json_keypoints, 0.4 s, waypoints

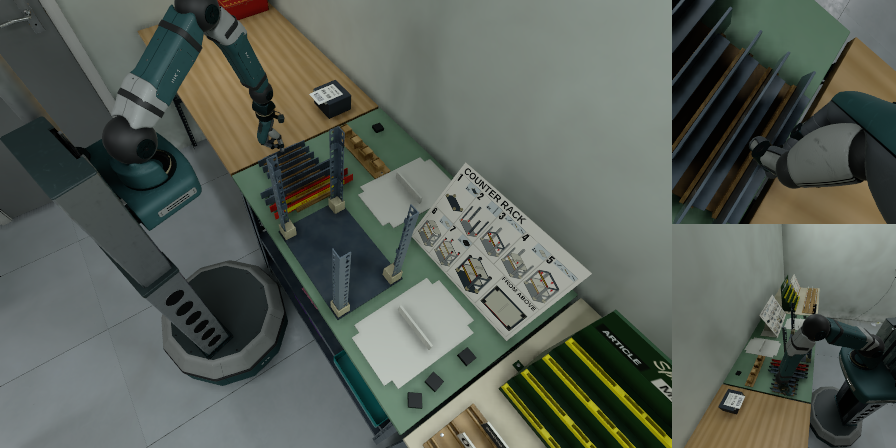R 518 42 875, 55 -24 -80, -73 31 -60, 0, tips 44 55 115, 20 47 121, 5 40 64. Base. Camera -94 -798 1908, 40 37 -84, 68 -73 0
{"arm": {"points": [451.6, 70.7, 970.8, 525.4, 39.1, 881.0, 510.7, 45.4, 868.9], "thumb": [44.0, 54.6, 115.3], "index": [20.1, 47.1, 121.2], "middle": [5.4, 39.9, 63.6]}, "base": [0.0, 0.0, 0.000]}

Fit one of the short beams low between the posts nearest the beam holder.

{"arm": {"points": [450.8, 69.8, 954.5, 524.7, 38.3, 864.9, 510.0, 44.6, 852.8], "thumb": [44.7, 54.8, 115.5], "index": [19.4, 46.8, 120.4]}}
